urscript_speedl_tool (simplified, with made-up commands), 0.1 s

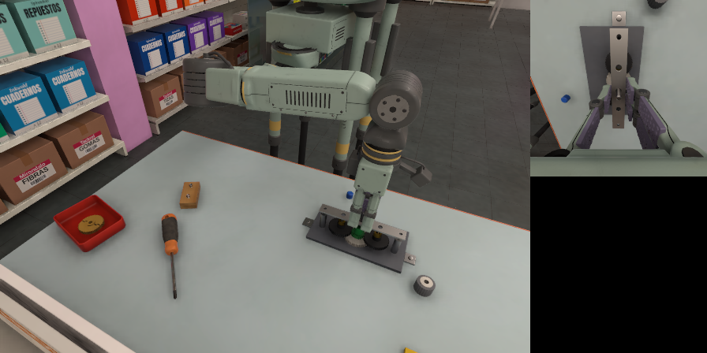R 191 445 429, 0 100 0, -46 0 -89, 23. Base. Camera 520, 0 63 78, 100 0 0

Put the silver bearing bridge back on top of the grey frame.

speedl(in_tool([0.001, 0.000, 0.029, 0.00, 0.00, 0.00]), a=5)
rq_move(227)
set_base([0.000, 0.000, 0.00])
